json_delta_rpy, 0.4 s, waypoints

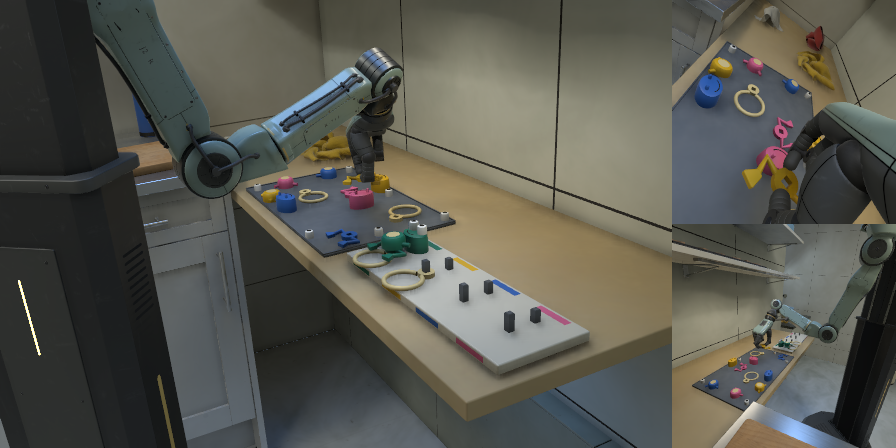R 481 -276 86, -1 -1 -100, 91 42 -1, 14, tips 23 33 129, 24 78 131, 8 54 76, -13 52 68. Base. Camera -778 -619 493, 89 29 -36, 28 -96 -8

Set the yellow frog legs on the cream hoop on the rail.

{"arm": {"position": {"x": -128.1, "y": -76.3, "z": -1.4}, "rotation": {"roll": -0.3, "pitch": 0.6, "yaw": -22.7}, "grip": 0.00, "thumb": {"thumb_x": 0.7, "thumb_y": 10.0, "thumb_z": -4.1}, "index": {"index_x": 1.6, "index_y": -9.9, "index_z": -4.8}, "middle": {"middle_x": 0.0, "middle_y": -0.2, "middle_z": -0.2}, "ring": {"ring_x": 0.0, "ring_y": 0.1, "ring_z": 0.0}}, "base": {"forward": 0.2, "left": 0.0, "turn_left": 0.0}}
